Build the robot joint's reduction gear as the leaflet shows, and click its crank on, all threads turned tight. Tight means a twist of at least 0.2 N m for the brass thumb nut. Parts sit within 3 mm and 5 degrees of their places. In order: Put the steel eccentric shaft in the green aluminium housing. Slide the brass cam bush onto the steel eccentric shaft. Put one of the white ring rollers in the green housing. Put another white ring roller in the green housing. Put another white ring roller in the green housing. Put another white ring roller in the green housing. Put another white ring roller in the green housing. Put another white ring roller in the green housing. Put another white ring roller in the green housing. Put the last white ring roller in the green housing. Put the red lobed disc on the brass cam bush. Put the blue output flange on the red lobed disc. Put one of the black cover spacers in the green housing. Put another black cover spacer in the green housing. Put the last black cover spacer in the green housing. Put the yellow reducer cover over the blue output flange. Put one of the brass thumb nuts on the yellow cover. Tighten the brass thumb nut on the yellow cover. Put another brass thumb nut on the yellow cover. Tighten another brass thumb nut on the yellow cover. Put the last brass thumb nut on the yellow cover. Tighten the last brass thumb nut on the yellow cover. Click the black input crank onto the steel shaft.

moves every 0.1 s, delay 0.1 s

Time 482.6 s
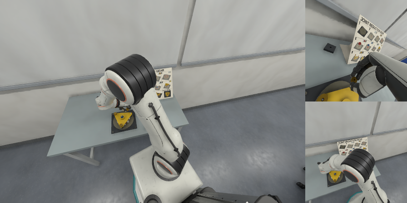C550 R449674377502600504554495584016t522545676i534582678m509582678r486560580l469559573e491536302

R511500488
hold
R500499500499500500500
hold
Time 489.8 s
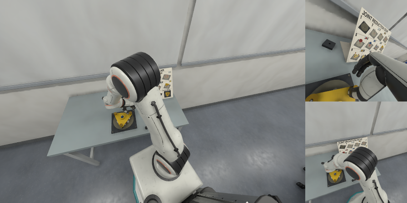C550 R454679381501600499551500586049t522526678i534597678m509596678r486557594l470555585e492536305

R524499496t498510499
R520500484t494507499
R512499477t491502499
R501500475t493497500
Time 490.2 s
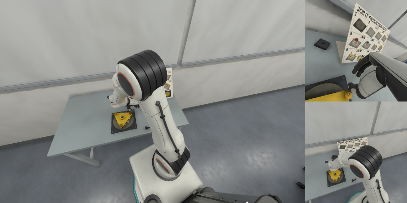C550 R463679380500600500552500586032t526543676i534597678m509596678r486557594l470555585e497533302

R490500481t494494501
R481500495t498495501
R477500508
R477500516t505497501
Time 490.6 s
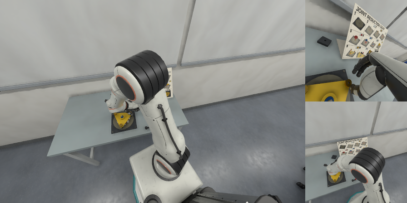C550 R459679375501600500552499586037t515538676i534597678m509596678r486557594l470555585e495534301

R483499506t511502501
R495499483t511509500
R503499472t505506499
R504499483t500502499
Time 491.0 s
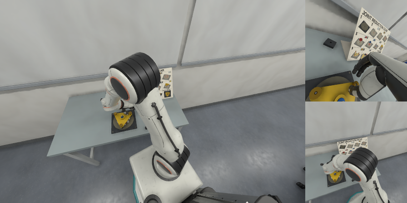C550 R453679372501600500551500586040t523536677i534597678m509596678r486557594l470555585e493534300

hold
Rt498500500
hold
hold
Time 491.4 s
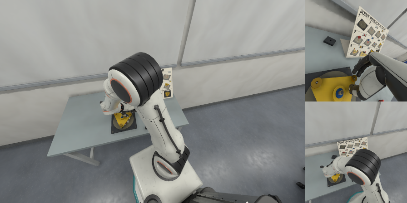C550 R453679370501600500551500586038t522537676i534597678m509596678r486557594l470555585e493534300

hold
R500499499
hold
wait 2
R518500506
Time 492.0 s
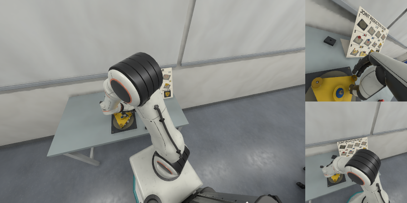C550 R453679370501600500551500586038t522537676i534597678m509596678r486557594l470555585e493534300

R530500512
R515499512
R489498510
R478499513
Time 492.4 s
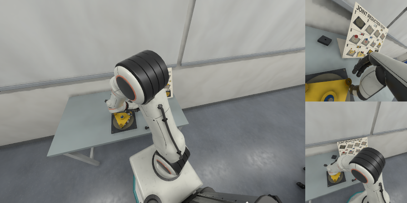C550 R460679374500600499551501586040t519536677i534597678m509596678r486557594l470555585e496533301

R478499514t506503500
R489500496t508508499
R503500475t505509499
R520499482t501502500
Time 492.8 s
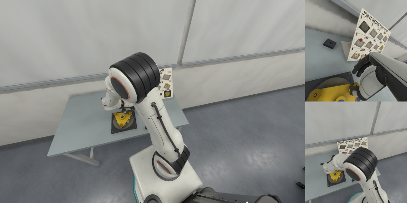C550 R453679376501600499551500586039t522536677i534597678m509596678r486557594l470555585e492536303

R530498501t498499500
R514499512
R489499511
R477500513
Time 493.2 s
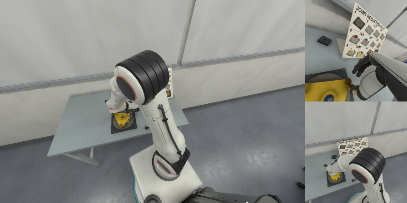C550 R460679374500600500551500586040t520536676i534596678m509596678r486557594l470555585e496533301

R478499514t507503500
R489500496t509508500
R502500476t506509499
R520499482t501502500
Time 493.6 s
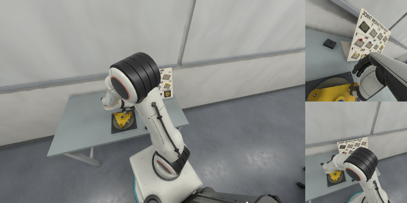C550 R453679376501600499551500586040t522536677i534596678m509596678r486557594l470555585e492535303

R529498502t498499500
R514500511
R489499511
R477499513
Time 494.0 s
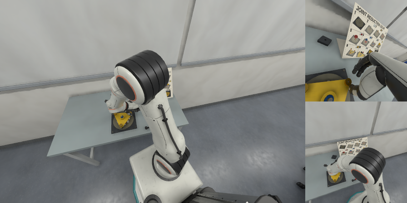C550 R459679374500600500551500586039t518536676i534596678m509596678r486557594l470555585e495534302

R477499515t506502500
R486499502t513507500
R497500485t509510499
R504500481t502503500
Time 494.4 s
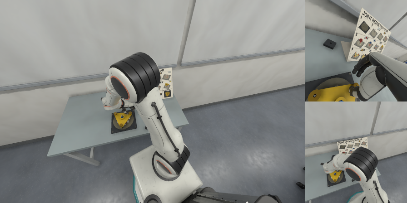C550 R453679376501600499551500586039t523536676i534596678m509596678r486557594l470555585e492535302

R507500488t498500500
Rt497499500
R502500499t498499500
hold
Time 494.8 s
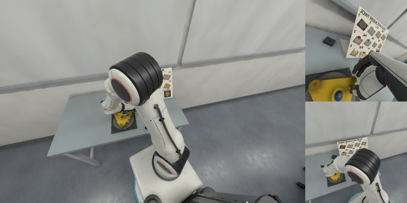C550 R454679372501600500551499586038t522538676i534596678m509596678r486557594l470555585e493534301

hold
R501499500t500502500i500498500m500497500
Rt500504500i500496500m500495500
Rm500495500
Rt500504500i500496500m500495500
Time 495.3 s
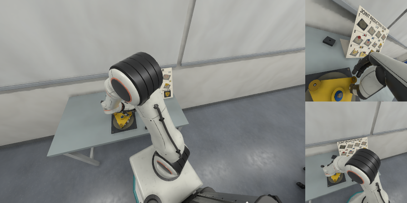C550 R454679372501600500551500586032t522540676i534594678m509593678r486557594l470555585e493534301

Rt500503500i500496500m500495500
Rt500503500i500496500m500495500
Rt500503500i500496500m500495500
Rt500503500i500496500m500495500
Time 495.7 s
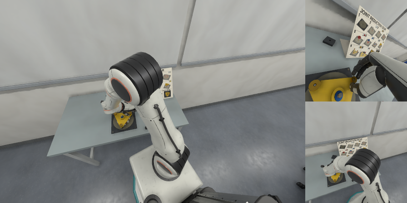C550 R454679372501600500551500586022t522544676i534588678m509586678r486557594l470555585e493534301

Rt500499500i500496500m500495500
Ri500496500m500500499
Ri500496500m500501499
Ri500498500
Rt500510498i499497499m500494499r500500498l500500499
Rt501517495i498493497m500490497r500500496l501500496
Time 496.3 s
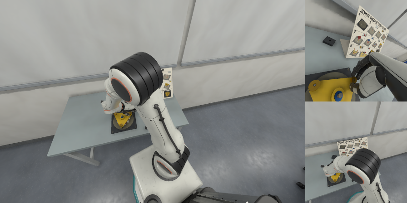C550 R454679372501600500551500586020t522543676i534584678m509585678r486557594l470555585e493534301

R501499500500503500500t501515496r500500496
R501499500500522500500t501517495i498492497m499491496r500500496l501501496
R501499500500543500500t501520494i498491497m499490495r500500496l501501496
R501499500500553500500t503521494i498491497r500500496
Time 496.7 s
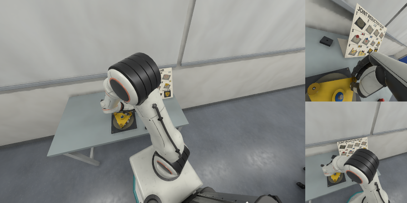C550 R454679372501600500562500578015t521546676i533582677m509582678r486557590l470556580e491536302

R502499499499555500500t507524492i498490496m500489495r500501496l500501497
R502499499499554500500t509527491i498489496m499486494r499501496l500501497
R502499499499551500500t510528490m499485493r499501496l500501497
R502499499499532501500r499501496l500501497
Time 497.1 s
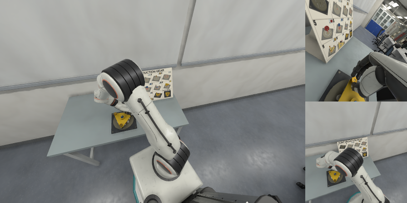C550 R454679372501600501600499510013t516547675i534581677m509583678r486558584l470557576e480546313

R502499498499512501500t513527491
Rt515527490m499484492r500502498l500501498
hold
R502499498500505500500
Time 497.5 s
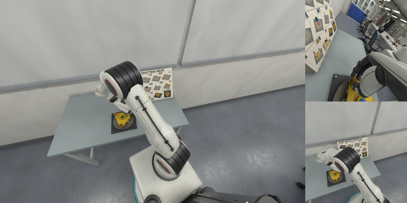C550 R454679372501600500598499482013t514548675i534580677m509583678r486559580l469559573e479549318

R502499498500524500500t516528491i497489496r499502499
R502499498500545501500
R502499500500554501500t517528490
R504499502500552501500i496485494m500492497
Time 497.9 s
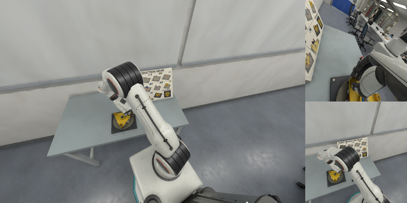C550 R454679371501600501582500442010t515549675i535583678m508577675r485561579l469559572e481554326

R504500502499533501500t519527490
R504500502t522527490m500491496
hold
Ri496482493m500498499
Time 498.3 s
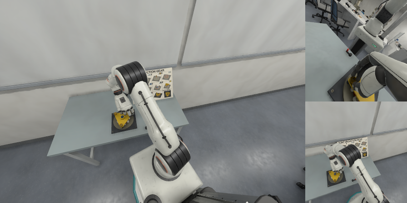C550 R453679371501600499554499416007t514550674i534584678m508573674r485561579l469559572e483555330

Rt515520494i497486495
Rt506507499i499495499m500499500
Rt500499500i501500500m500501500
Ri500501500m500502500
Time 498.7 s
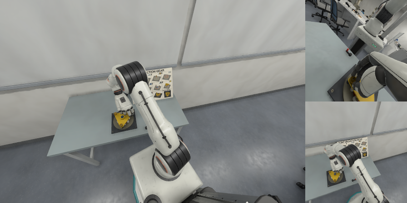C550 R453679371500600499554499416008t513549675i534584678m508573673r485561579l469559572e483555330

Rt502499499i500502499m500503500
Rt502498500i500503500m500504501
Rt503495500i500506500m501510502r500499502l500499502
Rt506492501i500506500m501519504
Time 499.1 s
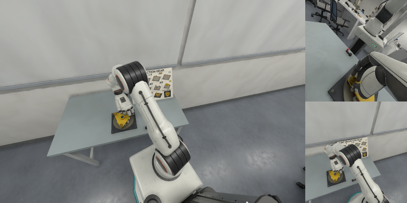C550 R453679371500600499553499416012t513547674i534587678m507574673r485561579l469559572e483555330

Rt506494502m502522506r500497508l500499506
Rt505498502m502520506r500498506l502496506
R501497500m500503501l502498507
R500488499m500496499r500500503l501499506
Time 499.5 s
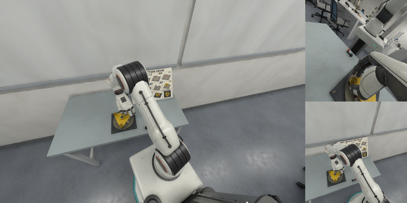C550 R454679372500600499554499416034t520540676i534592678m510598679r485558587l469555579e483555330

R503479497500501500500r500500503l500501504
R512476490500504500500t501500500r500500503l500500503
R522479482499506499500m500499500r500500503
R530491475498507499500r500500503l501500501
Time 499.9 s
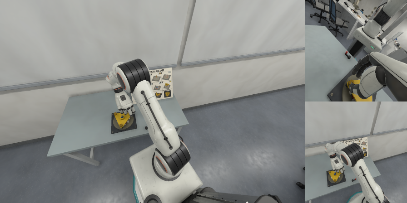C550 R456672370500600500551500414031t521540677i534593678m509593677r486558590l469556584e487551327

R534504471498507499500
R535514470498507499500r500499502
R534518471498506499500
R532521472498506499500
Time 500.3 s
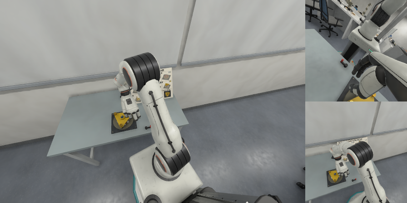C550 R472674357501600498541497409031t521540677i534593678m509593677r486557594l470556585e496542321

R528521476498506499500
R524521480498506499500
R517518485498505500500
R509510492
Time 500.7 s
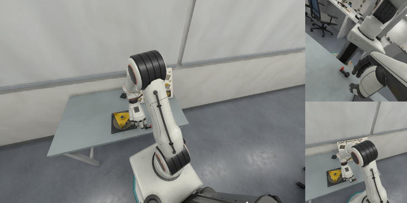C550 R482682348502600496534495406031t521540677i534593678m509593677r486557594l470556585e498541321

hold
hold
hold
R506506497
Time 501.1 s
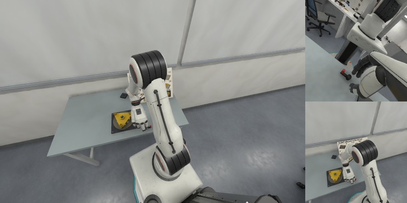C550 R484685346502600495532494405031t521540677i534593678m509593677r486557594l470556585e499542322

R511512495
R512514494
R509511495
R506509496500501499500
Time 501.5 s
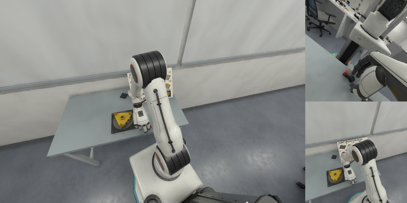C550 R488690344502600494532494405031t521540677i534593678m509593677r486557594l470556585e499543324

R503507499
R501504500
hold
hold
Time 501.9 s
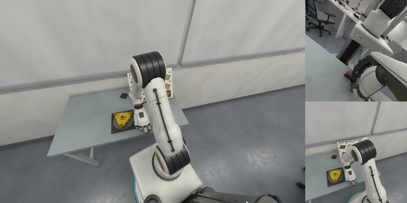C550 R489692344503600495531494405030t521541676i534593678m509593677r486557594l470556585e498544326

R501501500t500503500i500496500m500496500
R501500500
R501499499t500504500i500496500m500496500
Rt500504500i500496500m500496500
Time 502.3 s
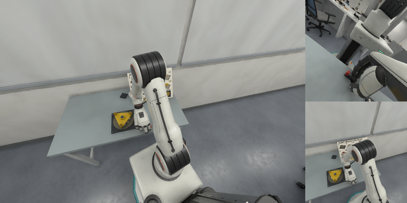C550 R489692344503600495531494405023t521544676i534589678m509588677r486557594l470556585e499544325

Rt500503500i500496500m500496500
R500500500t500503500i500496500m500496500
Rt500504500i500496500m500496500
Ri500495500m500496500
